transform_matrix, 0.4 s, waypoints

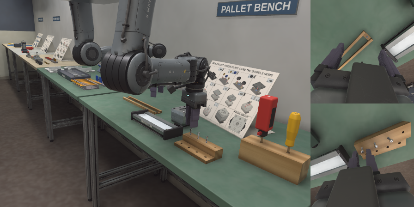R 300 -158 85, 0 -1 -100, -21 -98 1, 22. L 400 202 108, 0 0 -100, -84 -55 0, 92. Base. Camera -308 -756 408, 56 77 -29, 81 -58 4
right matrix: 0.978 -0.208 0.001 0.300 -0.208 -0.978 -0.005 -0.158 0.002 0.005 -1.000 0.085; gripper: 0.022
left matrix: 0.547 -0.837 0.002 0.400 -0.837 -0.547 -0.004 0.202 0.005 0.000 -1.000 0.108; gripper: 0.092
base: 0.000 0.000 0.000

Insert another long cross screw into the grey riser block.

right matrix: 0.978 -0.208 0.000 0.299 -0.208 -0.978 -0.005 -0.157 0.001 0.005 -1.000 0.068
